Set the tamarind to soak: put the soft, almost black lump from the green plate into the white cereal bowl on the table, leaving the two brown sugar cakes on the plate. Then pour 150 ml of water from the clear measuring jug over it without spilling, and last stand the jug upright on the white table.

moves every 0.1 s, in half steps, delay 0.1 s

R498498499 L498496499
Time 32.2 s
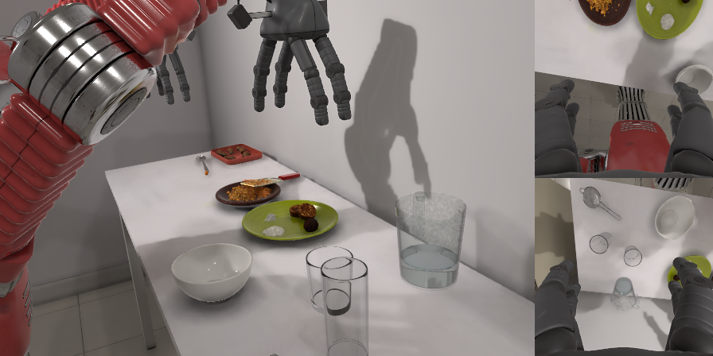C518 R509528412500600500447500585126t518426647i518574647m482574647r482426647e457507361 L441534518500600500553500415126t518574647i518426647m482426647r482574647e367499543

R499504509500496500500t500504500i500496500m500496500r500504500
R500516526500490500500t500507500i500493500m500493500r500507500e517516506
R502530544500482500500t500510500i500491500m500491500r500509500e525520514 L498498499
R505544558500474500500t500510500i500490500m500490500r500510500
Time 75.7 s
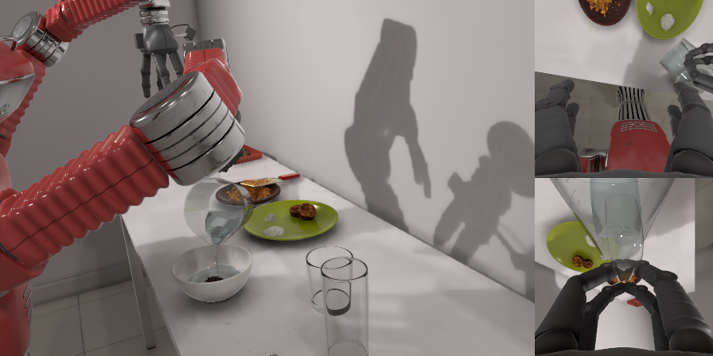C518 R472567487498589545401492513000t519494644i518504645m482506645r482497645e476525379 L441534518500600500553500415126t518574647i518426647m482426647r482574647e367499543

hold
hold
hold
hold
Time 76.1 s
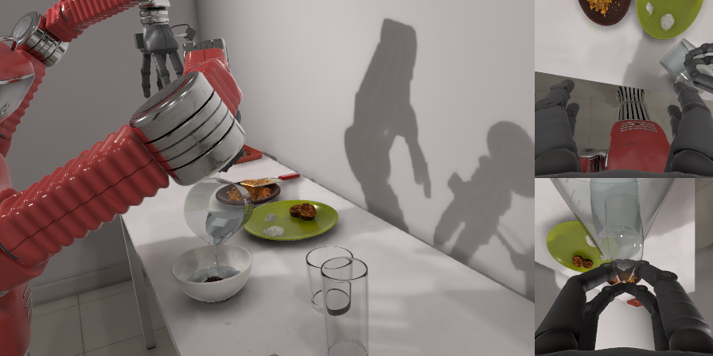C518 R472567487498589545401492513000t519494644i518504645m482506645r482497645e476525379 L441534518500600500553500415126t518574647i518426647m482426647r482574647e367499543

hold
hold
hold
hold
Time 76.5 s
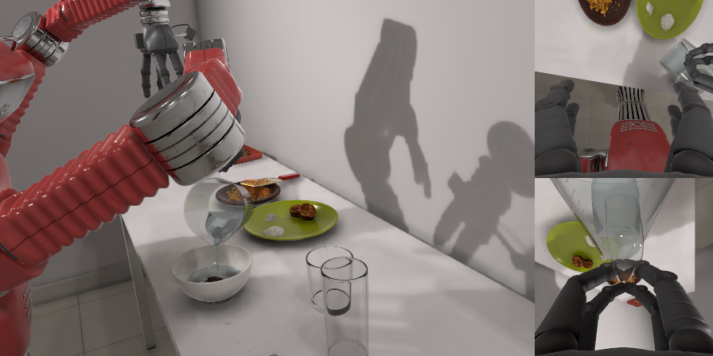C518 R472567487498589545401492513000t519494644i518504645m482506645r482497645e476525379 L441534518500600500553500415126t518574647i518426647m482426647r482574647e367499543

hold
hold
hold
hold
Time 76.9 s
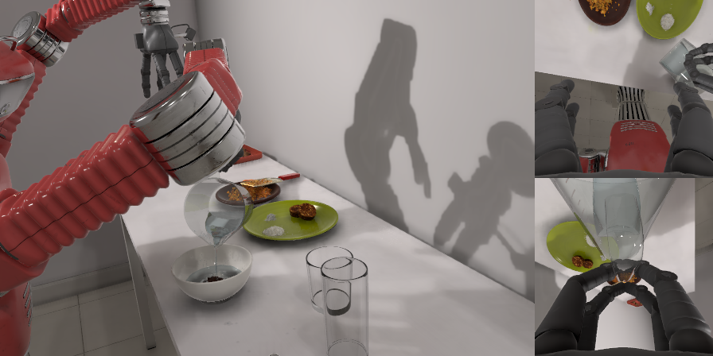C518 R472567487498589545401492513000t519494644i518504645m482506645r482497645e476525379 L441534518500600500553500415126t518574647i518426647m482426647r482574647e367499543

hold
hold
hold
hold
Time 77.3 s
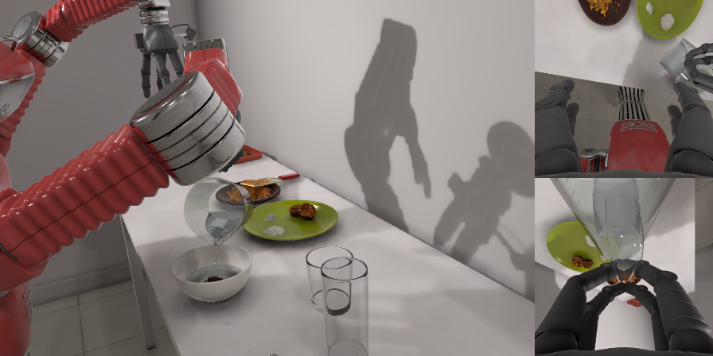C518 R472567487498589545401492513000t519494644i518504645m482506645r482497645e476525379 L441534518500600500553500415126t518574647i518426647m482426647r482574647e367499543

hold
hold
hold
hold
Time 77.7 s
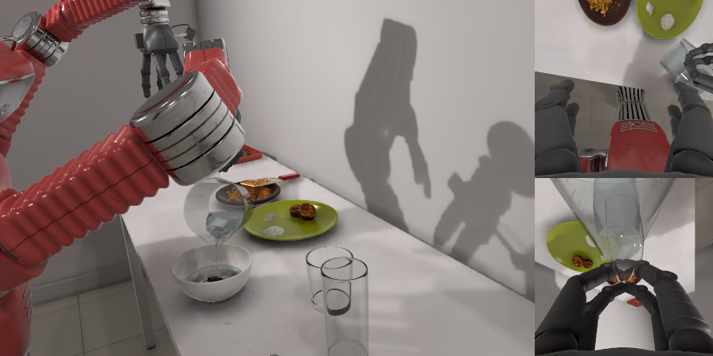C518 R472567487498589545401492513000t519494644i518504645m482506645r482497645e476525379 L441534518500600500553500415126t518574647i518426647m482426647r482574647e367499543

hold
hold
hold
hold
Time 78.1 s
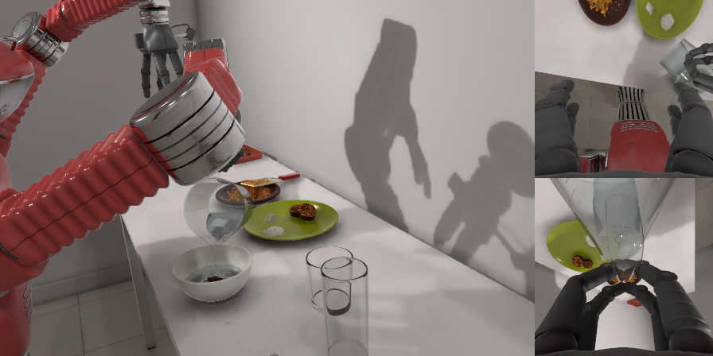C518 R472567487498589545401492513000t519494644i518504645m482506645r482497645e476525379 L441534518500600500553500415126t518574647i518426647m482426647r482574647e367499543

hold
hold
hold
hold
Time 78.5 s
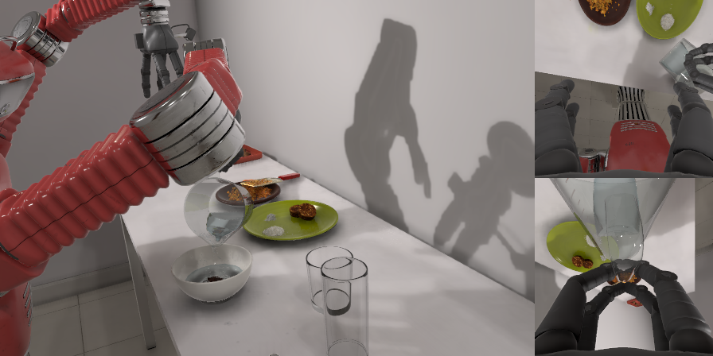C518 R472567487498589545401492513000t519494644i518504645m482506645r482497645e476525379 L441534518500600500553500415126t518574647i518426647m482426647r482574647e367499543

R499500504494500501500
R500506512489500502500
R500512519484500502500
R500514522480500501500
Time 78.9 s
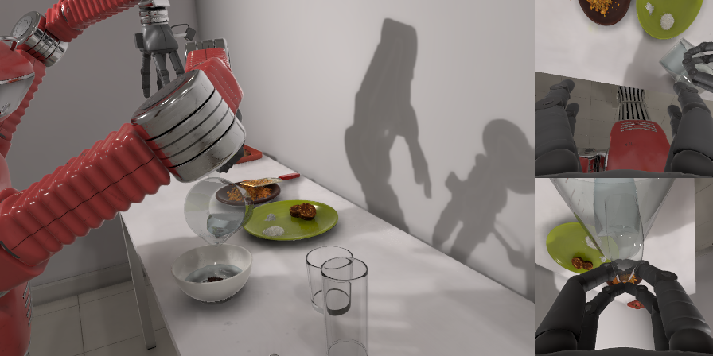C518 R473568488497591542401491513000t519494644i518504645m482506645r482497645e476525382 L441534518500600500553500415126t518574647i518426647m482426647r482574647e367499543

R502514523476500504500
R502516525473500504500
R502520525472500503500
R505516522473498501500
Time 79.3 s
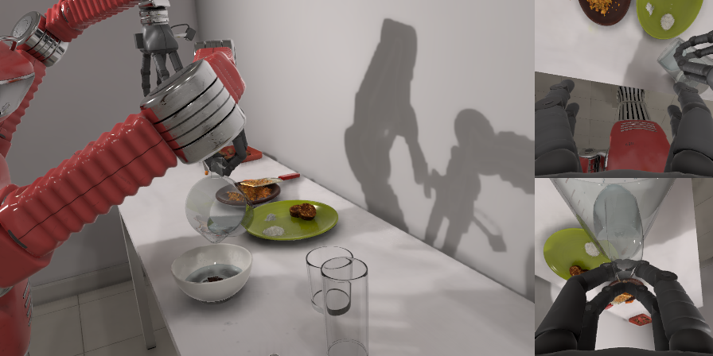C518 R473571492495595530401491514000t519494644i518504645m482506645r482497645e475523395 L441534518500600500553500415126t518574647i518426647m482426647r482574647e367499543

R516500513476492501500
R531486504478486500500
R543488497477482502500
R547498495474480500500
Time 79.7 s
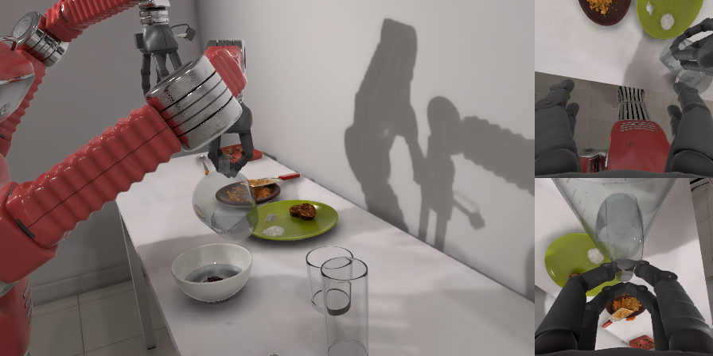C518 R477574495493599510401492510000t519494644i518504645m482506645r482497645e474523408 L441534518500600500553500415126t518574647i518426647m482426647r482574647e367499543

R549508494469480499500
R549512491471480498500
R549516487469480496500
R550518485470480495500
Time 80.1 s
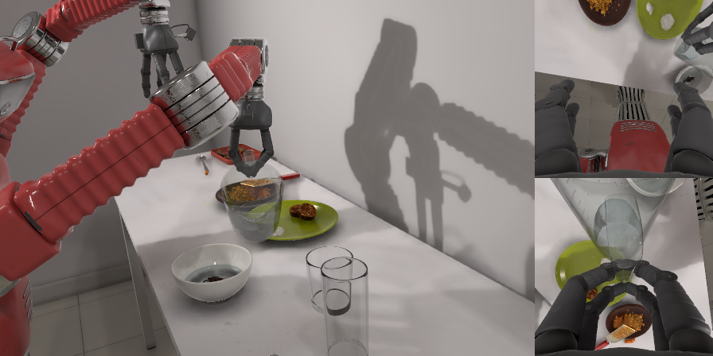C518 R487575494492599490400492498000t519494644i518504645m482506645r482497645e472526420 L441534518500600500553500415126t518574647i518426647m482426647r482574647e367499543

R549520484470480495500
R548520481470480495500
R549520480469478492500
R547522478471478490500
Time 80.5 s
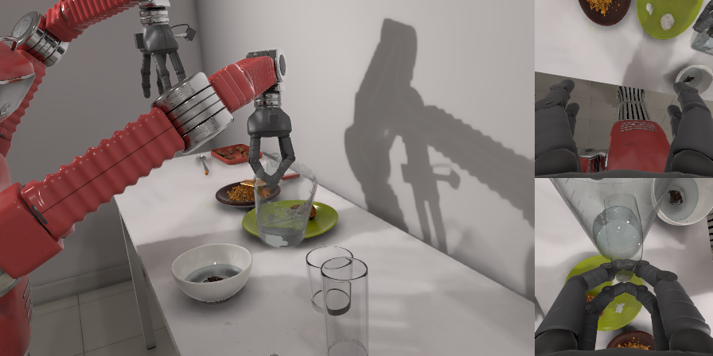C518 R498580490497595469401492485000t519494644i518504645m482506645r482497645e469531432 L441534518500600500553500415126t518574647i518426647m482426647r482574647e367499543

R546526477470480488500
R545532475470480488500
R544536473472480489500
R541540474474480488500
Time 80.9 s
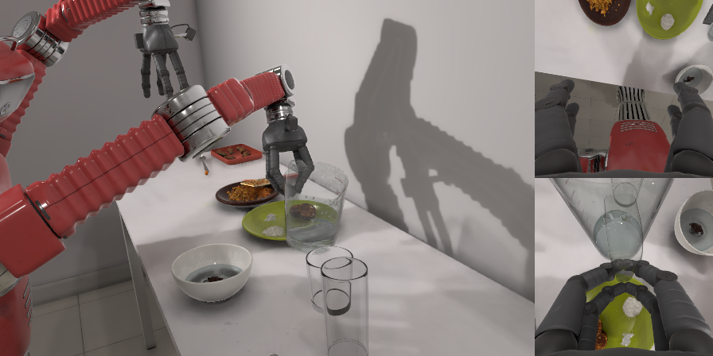C518 R507586485508588453404494473000t519494644i518504645m482506645r482497645e466537440 L441534518500600500553500415126t518574647i518426647m482426647r482574647e367499543

R538538475479482489500
R535534475480484490500
R532534476487486491500
R529534478492486495500
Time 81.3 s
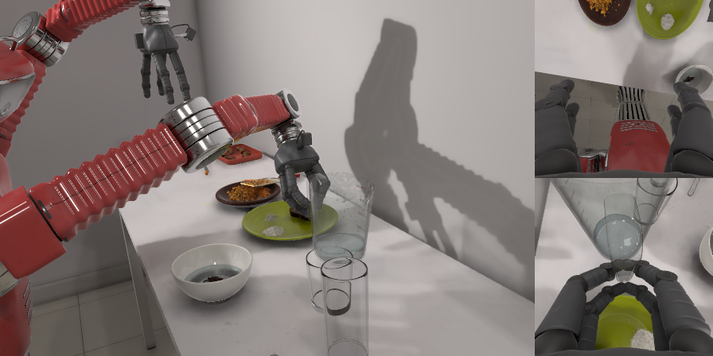C518 R517595479522577440408495460000t519494644i518504645m482506645r482497645e467542441 L441534518500600500553500415126t518574647i518426647m482426647r482574647e367499543

R520532484497490498500
R510528492497494498500
R502522497
R498514499
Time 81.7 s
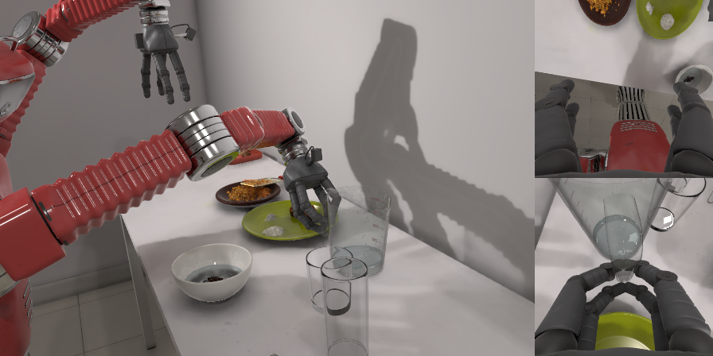C518 R522603475528574439411495454000t519494644i518504645m482506645r482497645e470545439 L441534518500600500553500415126t518574647i518426647m482426647r482574647e367499543

R498506499
hold
hold
hold
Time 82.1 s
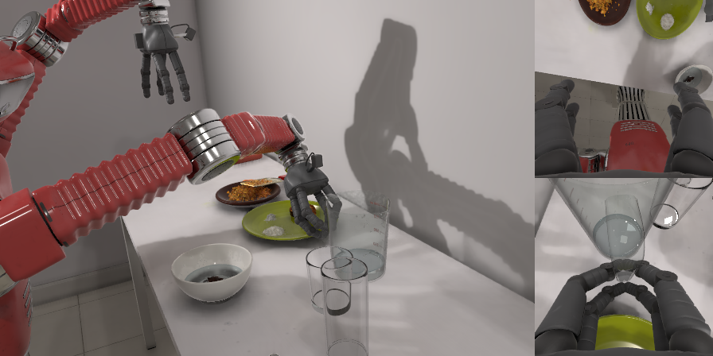C518 R522605475528574439412495454000t519495644i518504645m482506645r482497645e470546439 L441534518500600500553500415126t518574647i518426647m482426647r482574647e367499543

hold
hold
hold
hold
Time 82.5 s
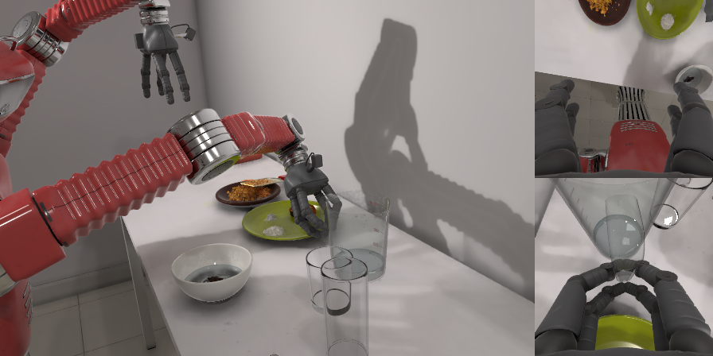C518 R523605475528574439412496454000t519495644i518504645m482506645r482497645e470546439 L441534518500600500553500415126t518574647i518426647m482426647r482574647e367499543

hold
hold
hold
hold
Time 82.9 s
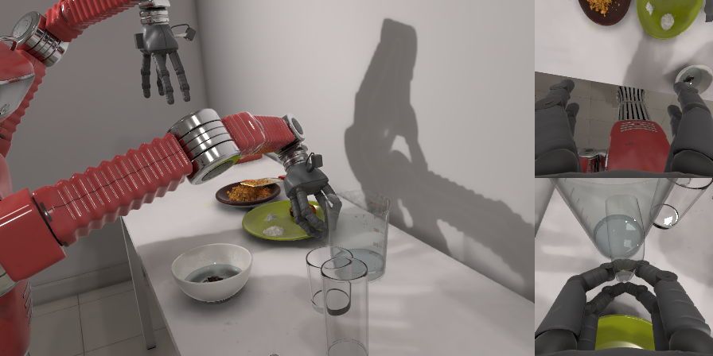C518 R522605475528574439412495454000t519495644i518504645m482506645r482497645e470546439 L441534518500600500553500415126t518574647i518426647m482426647r482574647e367499543

hold
R498496499
hold
hold
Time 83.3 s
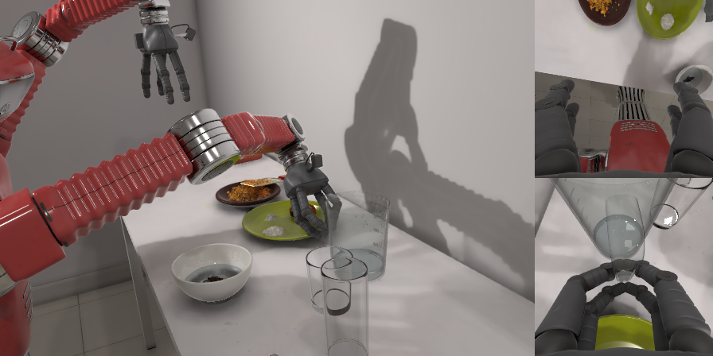C518 R522605475528574439412495454000t519495644i518504645m482506645r482497645e470546439 L441534518500600500553500415126t518574647i518426647m482426647r482574647e367499543

hold
hold
hold
hold
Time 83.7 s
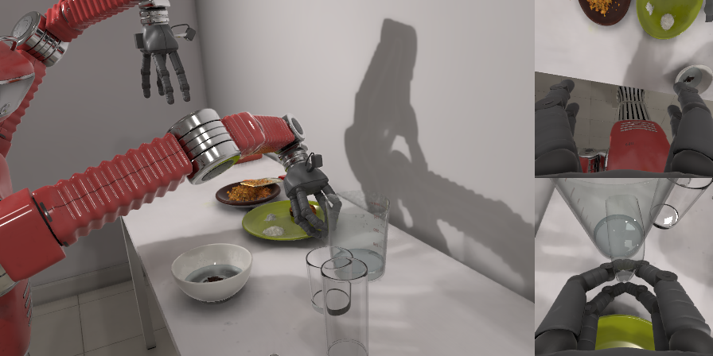C518 R522605475528574439412495454000t519495644i518504645m482506645r482497645e470546439 L441534518500600500553500415126t518574647i518426647m482426647r482574647e367499543

hold
hold
hold
hold
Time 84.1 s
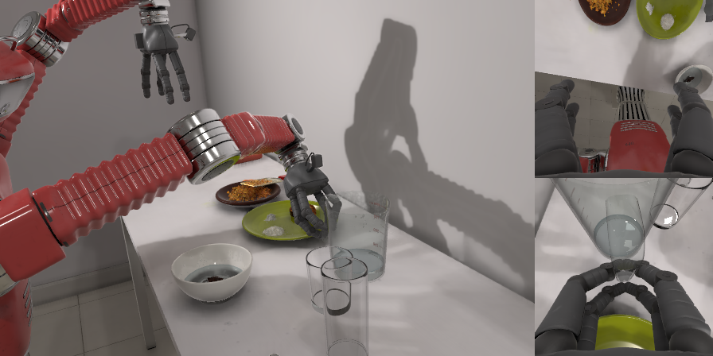C518 R522605475528574439412495454000t519495644i518504645m482506645r482497645e470546439 L441534518500600500553500415126t518574647i518426647m482426647r482574647e367499543

hold
hold
hold
hold
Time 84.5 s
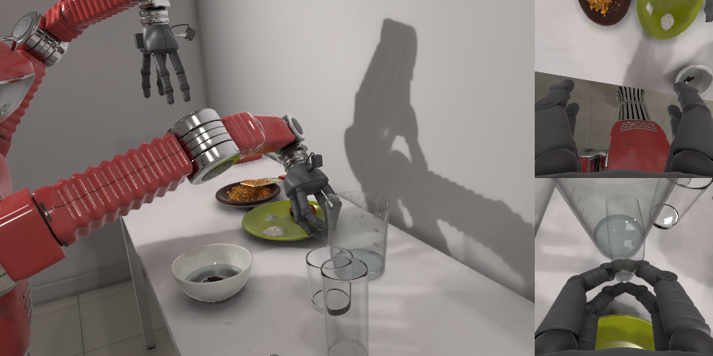C518 R522605475528574439412495454000t519495644i518504645m482506645r482497645e470546439 L441534518500600500553500415126t518574647i518426647m482426647r482574647e367499543

hold
hold
hold
hold
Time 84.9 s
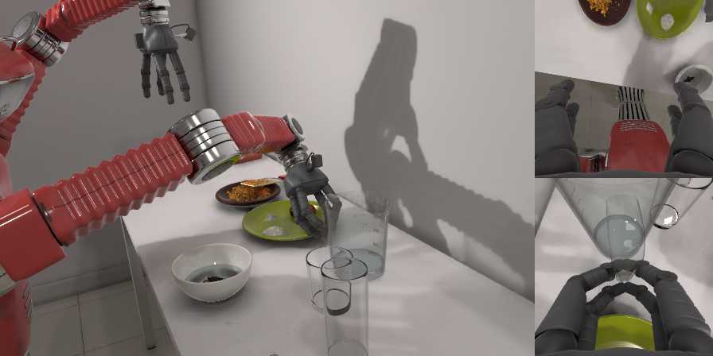C518 R522605475528574439412495454000t519495644i518504645m482506645r482497645e470546439 L441534518500600500553500415126t518574647i518426647m482426647r482574647e367499543

hold
hold
hold
hold
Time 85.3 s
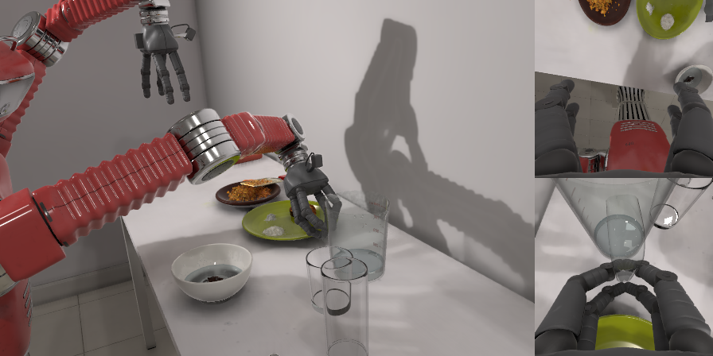C518 R522605475528574439412495454000t519495644i518504645m482506645r482497645e470546439 L441534518500600500553500415126t518574647i518426647m482426647r482574647e367499543

Rt500524485i500465474m500463473r500535474
Rt500509494i500483488m500481487r500517488
Rt500486501i500512500m500510499r500488500
Rt500476502i500527502m500525501r500473502
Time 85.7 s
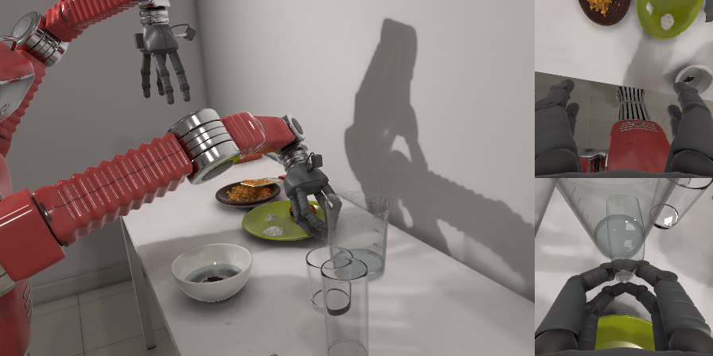C518 R522605475528574439412495454000t519494644i518504645m482506645r482496645e470546439 L441534518500600500553500415126t518574647i518426647m482426647r482574647e367499543

Rt500477503
R498498499502500501500r500481502
R498498499r500492500
Rr500497500
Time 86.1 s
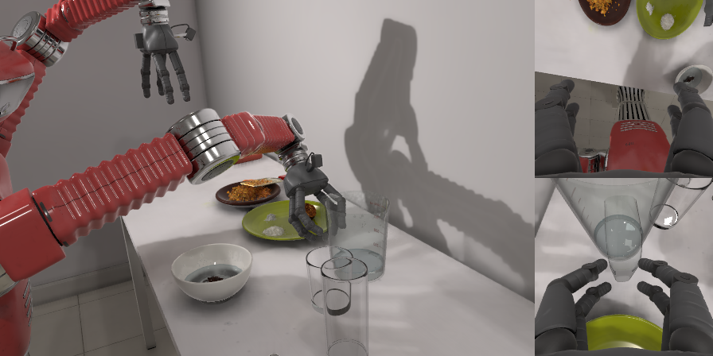C518 R522605475528574439412495454043t519470647i518528647m482528646r482471646e470546439 L441534518500600500553500415126t518574647i518426647m482426647r482574647e367499543

hold
R498496499
hold
hold
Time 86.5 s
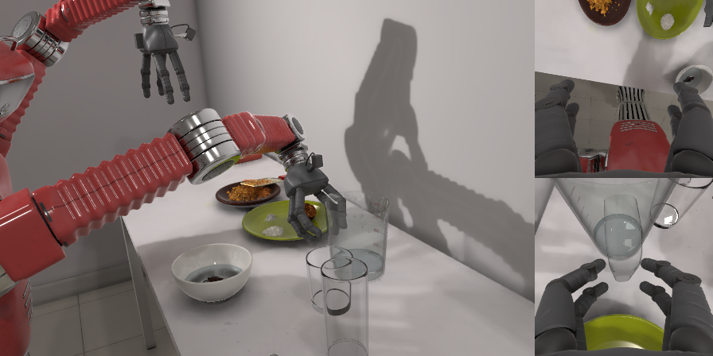C518 R522605475528574439412495454046t519469647i518531647m482530646r482469646e470546439 L441534518500600500553500415126t518574647i518426647m482426647r482574647e367499543

hold
hold
R498496499
hold
